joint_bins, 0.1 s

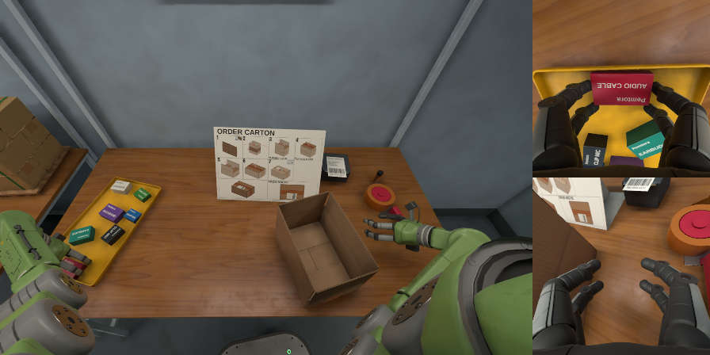R joints 64 -20 49 72 90 -121 69, 406 -441 115, 66 33 -68, 22 -94 -25, 56, tips 18 -36 146, 18 36 147, -18 36 147, -18 -36 147. L joints 43 47 -7 47 33 -105 -128, 493 581 22, 0 0 -100, 47 88 0, 78, tips 18 48 147, 18 -47 147, -18 -42 147, -18 44 147. Torso joints 721. Base. Camera 109 -13 804, 63 -12 -77, -18 -98 0

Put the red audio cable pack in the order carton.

128 128 128 128 128 128 128 112 128 128 128 128 128 128 128 128 128 128 128 128 128 128 128 128 128 128 128 148 128 125 128 128 133 127 128 132 127 128 124 127 128 128 128 128
